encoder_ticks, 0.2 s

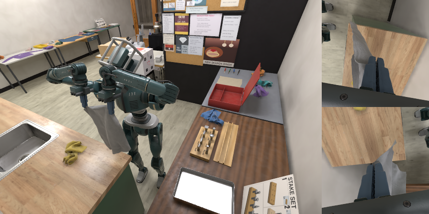R joints 135 40 -83 115 122 -105 -2, 324 -138 499, 25 -3 -97, -96 14 -26, 2. L joints 130 28 -79 104 118 -103 -16, 351 68 512, 25 -4 -97, 96 -14 25, 2. Torso joints 504. Base. Camera 844 551 1005, -74 -30 -61, -33 94 -7
3581,2503,1103,3351,3439,853,2024,2,3526,2368,1144,3230,3395,876,1864,2,504,0,0,2048

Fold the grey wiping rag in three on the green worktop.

3581,2503,1103,3352,3439,853,2025,4,3525,2369,1144,3231,3395,878,1866,0,504,0,0,2048
